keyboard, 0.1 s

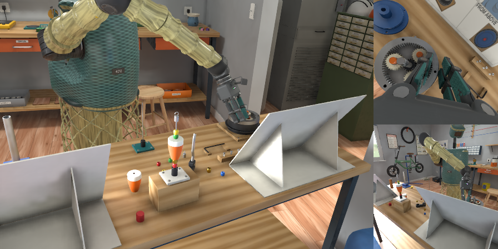R 243 526 1171, 46 83 -30, -54 0 -84, 24. Camera 613, 2 44 90, 100 -5 0

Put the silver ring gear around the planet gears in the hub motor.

> r8
